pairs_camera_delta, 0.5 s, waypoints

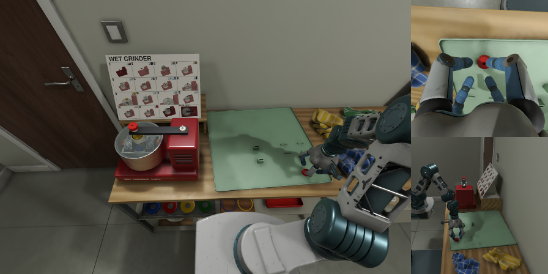R 493 140 803, 9 54 84, -76 -50 41, 46, tips 0 -33 157, 32 0 158, 0 32 158, -32 0 158. Base. Camera 776, 0 -62 -79

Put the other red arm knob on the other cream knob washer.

position x=-8 y=+3 z=-7 rotation rx=-6.2 ry=-17.6 rz=-16.9 grip=+7 thumb thumb_x=+0 thumb_y=-3 thumb_z=+0 index index_x=+3 index_y=+0 index_z=-1 middle middle_x=+0 middle_y=+4 middle_z=+0 ring ring_x=-4 ring_y=+0 ring_z=+0 | base forward=+0 left=+0 turn_left=+0.0
